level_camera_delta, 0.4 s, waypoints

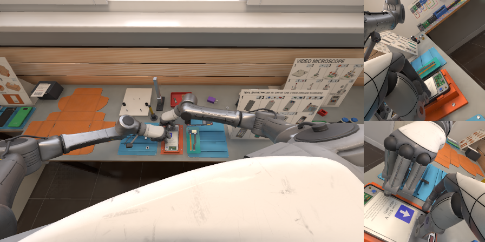R -83 714 351, -5 98 -17, -100 -5 2, 2, tips 17 37 122, 18 65 124, 7 47 80, -11 44 71. L -89 700 271, 31 95 -1, -95 31 0, 0, tips 23 -48 87, 19 -52 134, 6 -47 80, -11 -44 71. Base. Head -18 60. Camera 744, 0 87 50, 100 0 0

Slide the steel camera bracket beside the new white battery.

R499501500500500500498t500502500i500497500m500500500r500500500 L500500500t500500500i499499500m500500500r500500500 B500500500 E501500
